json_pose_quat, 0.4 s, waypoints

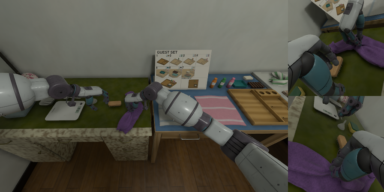R 699 86 767, 4 11 -99, 39 91 12, 0, tips 21 52 154, 31 61 154, 5 62 155. L 668 267 854, 5 -5 -100, -72 69 -7, 52, tips 21 -22 153, 30 -94 155, 6 -94 155. Base. Head 0 46. Camera 216 0 1394, 70 0 -72, 0 -100 0
{"right": {"position": [0.699, 0.086, 0.767], "rotation": [0.010, 0.202, 0.978, 0.057], "gripper": 0.000, "thumb": [0.021, 0.052, 0.154], "index": [0.031, 0.061, 0.154], "middle": [0.005, 0.062, 0.155]}, "left": {"position": [0.668, 0.267, 0.854], "rotation": [0.011, -0.392, 0.919, -0.033], "gripper": 0.052, "thumb": [0.021, -0.022, 0.153], "index": [0.030, -0.094, 0.155], "middle": [0.006, -0.094, 0.155]}, "base": [0.000, 0.000, 0.000], "head": [-0.002, 0.800]}

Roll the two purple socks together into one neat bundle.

{"right": {"position": [0.688, 0.062, 0.776], "rotation": [0.008, 0.202, 0.977, 0.063], "thumb": [0.026, 0.086, 0.138], "index": [0.028, 0.041, 0.144], "middle": [0.007, 0.050, 0.148]}, "left": {"rotation": [0.011, -0.399, 0.916, -0.031]}}
